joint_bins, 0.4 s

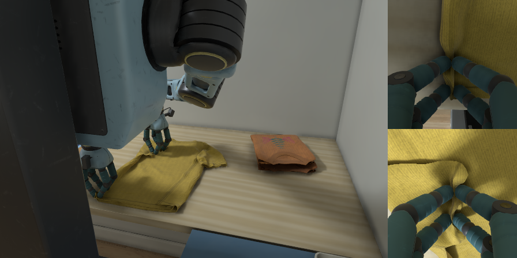R joints 57 -10 -74 44 -127 81 -17, 498 59 20, -1 0 -100, -36 -93 0, 0, tips 18 -6 132, 19 10 133, -19 8 133, -19 -8 133. L joints 56 44 -109 133 -138 79 11, 223 113 17, 1 0 -100, 3 -100 0, 0, tips 18 7 132, 19 -9 132, -19 -9 133, -19 8 132. Torso joints 756. Base. Camera -339 -333 465, 89 27 -38, 28 -96 -2

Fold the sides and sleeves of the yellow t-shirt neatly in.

129 132 128 136 128 132 131 0 128 137 118 128 116 112 128 117 112 128 140 112 129 128 129 131 130 131 129 0 128 105 110 128 160 99 128 160 98 128 96 100 128 128 128 128
